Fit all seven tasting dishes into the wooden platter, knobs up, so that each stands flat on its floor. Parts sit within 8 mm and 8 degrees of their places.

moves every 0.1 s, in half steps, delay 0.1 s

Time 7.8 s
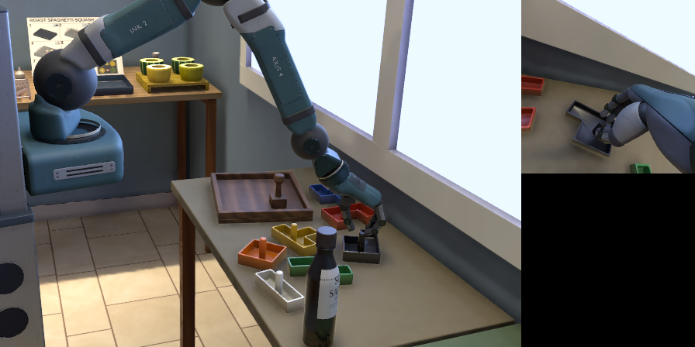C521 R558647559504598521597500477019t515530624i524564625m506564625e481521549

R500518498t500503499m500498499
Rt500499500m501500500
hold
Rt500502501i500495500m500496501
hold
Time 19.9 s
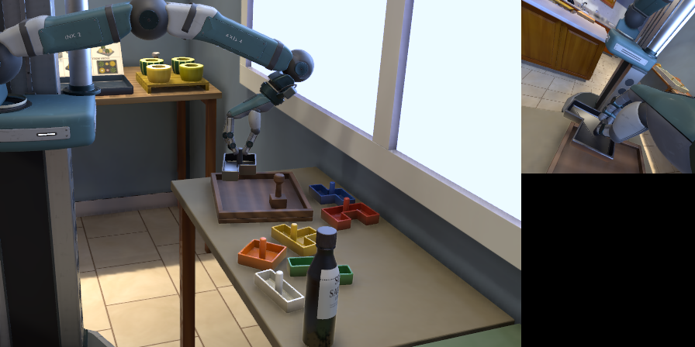C521 R492620609493597478401496510006t516536624i524556626m507557626e440545606

hold
hold
R496498517500496500500 B500500500
R492498537500492500500
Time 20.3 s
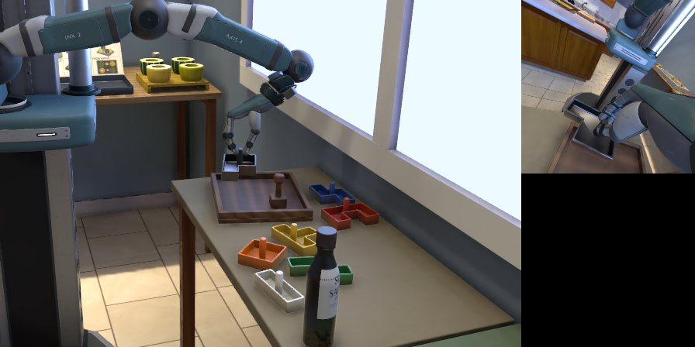C521 R492620609494597478401495509006t516536624i524556626m507557626e440545606

R487498564498488500500
R485502580498484500500
R486522574498484502500
R488542558500488502500
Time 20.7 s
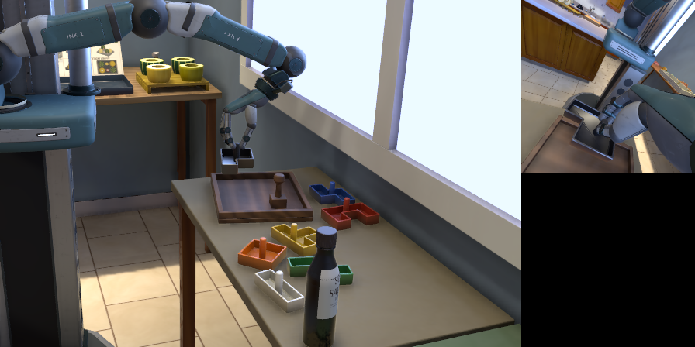C521 R489622624495597477400495499006t516536624i524556626m507557626e438547615

R495556531500494500500
R499558510
R500552500
R500542498
